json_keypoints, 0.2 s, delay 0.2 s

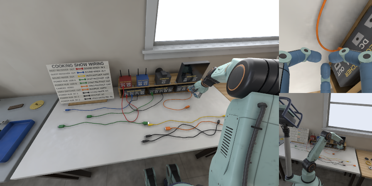R 537 -320 57, 37 -8 -93, 92 -11 37, 15, tips 0 -17 134, 13 7 133, -13 7 133. Base. Head -8 45. Camera 61 199 596, 70 -10 -71, -14 -99 0
{"arm": {"points": [493.4, -310.3, 168.0, 521.3, -317.8, 50.2, 553.5, -321.6, 63.2], "thumb": [0.0, -16.9, 133.5], "index": [12.9, 7.4, 133.1], "middle": [-12.7, 7.4, 133.1]}, "base": [0.0, 0.0, 0.000], "head": [-0.139, 0.786]}

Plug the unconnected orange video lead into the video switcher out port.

{"arm": {"points": [450.0, -336.6, 185.0, 470.6, -347.2, 66.1, 499.4, -360.1, 76.9], "thumb": [0.0, -14.6, 132.4], "index": [13.2, 7.9, 133.0], "middle": [-12.5, 7.7, 133.2]}, "head": [-0.139, 0.788]}
